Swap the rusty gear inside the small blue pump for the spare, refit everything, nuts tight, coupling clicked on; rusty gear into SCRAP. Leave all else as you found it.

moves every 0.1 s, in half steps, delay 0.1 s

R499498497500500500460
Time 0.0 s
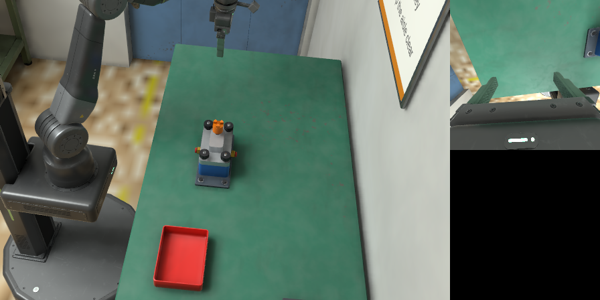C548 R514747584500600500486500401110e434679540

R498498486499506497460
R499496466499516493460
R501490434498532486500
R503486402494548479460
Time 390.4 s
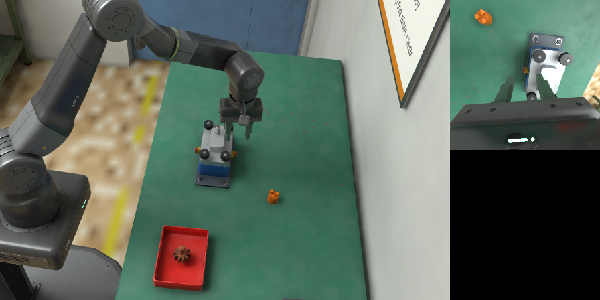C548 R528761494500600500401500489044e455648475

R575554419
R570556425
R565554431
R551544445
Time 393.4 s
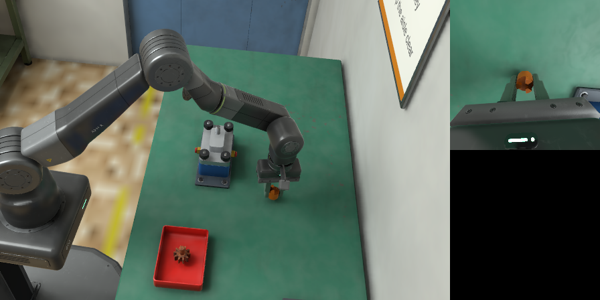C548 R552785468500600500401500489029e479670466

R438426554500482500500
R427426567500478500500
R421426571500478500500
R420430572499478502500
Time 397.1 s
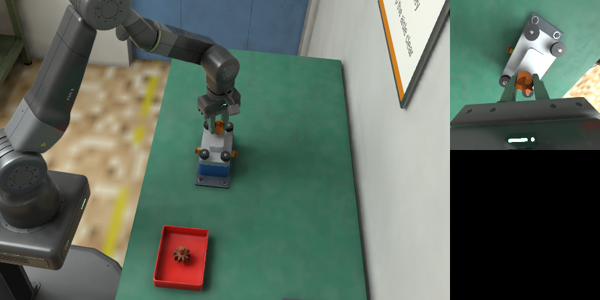C548 R512763507501600500413501450029e446644481

R496530498
R496532498
R496534498
R496536498
R500502500500500500500
R500500500499500502500
hold
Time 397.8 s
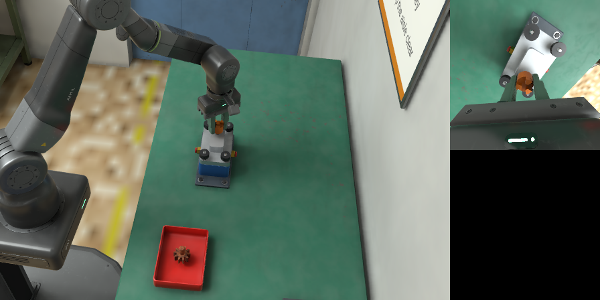C548 R512763507501600500413501450029e446644481

hold
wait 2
R496496498
R495494497
hold
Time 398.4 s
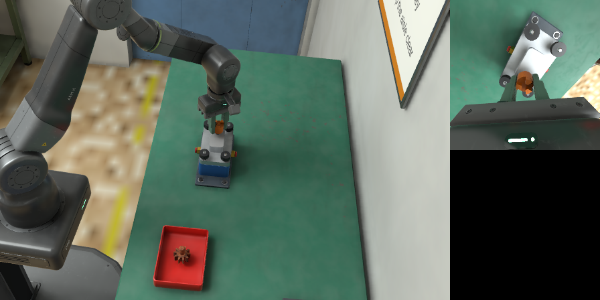C548 R512763507500600500413500450029e446644481

hold
R496498498
R496502498
R496506498
R496508498
hold
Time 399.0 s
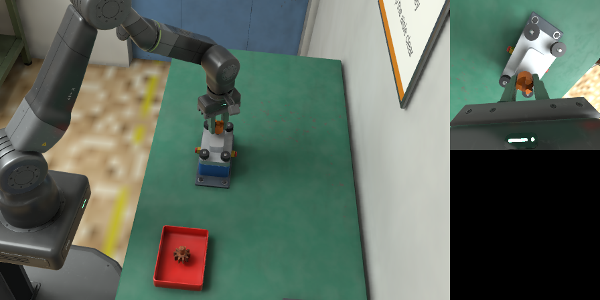C548 R512763507501600500413501450029e446644481

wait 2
R496506498499500502531
R496502498
hold
R496498498
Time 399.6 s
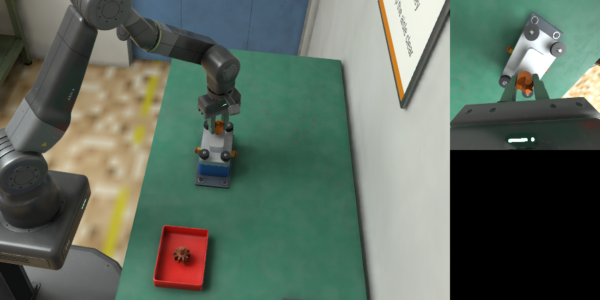C548 R512763507500600500413500450029e446644481

R496482498
R498456499
R499420497
R497394496
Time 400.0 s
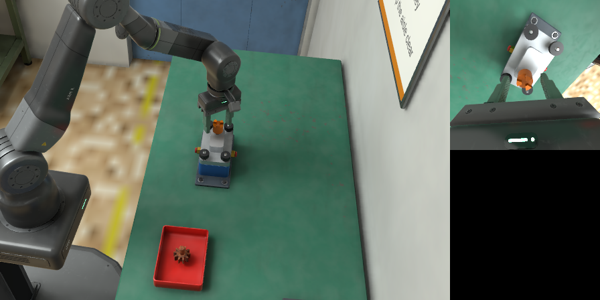C548 R512759507500600500413500450060e444642480

R496390498
R498402499
R498430499
R499458497
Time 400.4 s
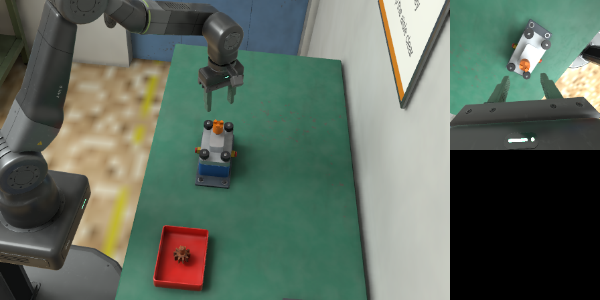C548 R512737507500600500413500450060e436636474

R499480497
hold
hold
R496500498
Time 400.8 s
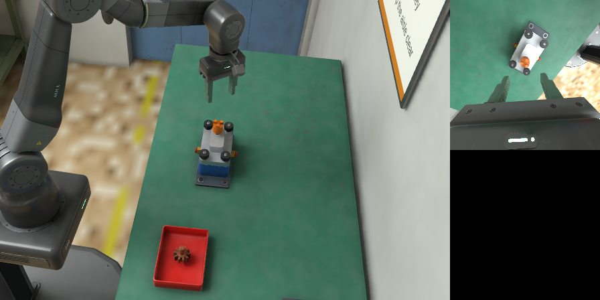C548 R512731507500600500413500450060e434635473

hold
hold
hold
hold
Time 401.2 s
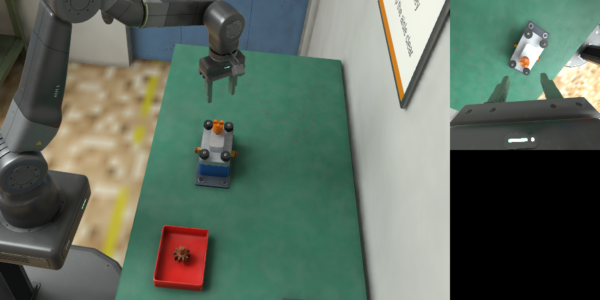C548 R512731507500600500413500450060e434635473

hold
hold
hold
hold
